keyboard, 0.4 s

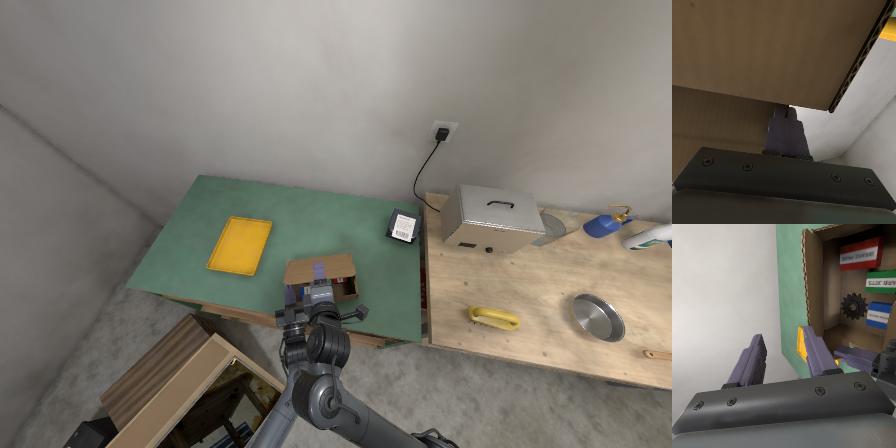R -44 597 199, -14 50 85, 8 86 -50, 48. L -157 744 213, -19 -16 97, -98 4 -19, 2. Base. Camera 875, 0 86 52, 100 0 0

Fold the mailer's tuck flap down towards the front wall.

R> a2 f10 w9 e2 L> x2
